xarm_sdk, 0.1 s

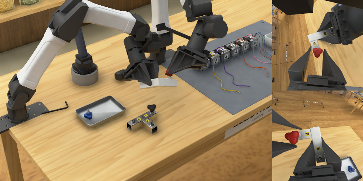R 325 61 145, 84 -31 -45, -15 -92 35, 25. L 334 117 170, 26 -71 -65, -65 37 -66, 40. Camera 1216 -700 986, -63 49 -60, 60 80 2
right.set_servo_cartesian([325.0, 60.6, 144.8, 142.1, -54.8, 23.3])
right.set_gripper_position(279)
left.set_servo_cartesian([333.6, 117.3, 170.3, -134.6, -21.6, -139.8])
left.set_gripper_position(452)

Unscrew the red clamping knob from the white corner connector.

right.set_servo_cartesian([325.0, 60.6, 144.8, 141.9, -54.7, 23.6])
right.set_gripper_position(165)
left.set_servo_cartesian([333.4, 117.9, 171.4, -142.2, -7.1, -156.8])
left.set_gripper_position(448)
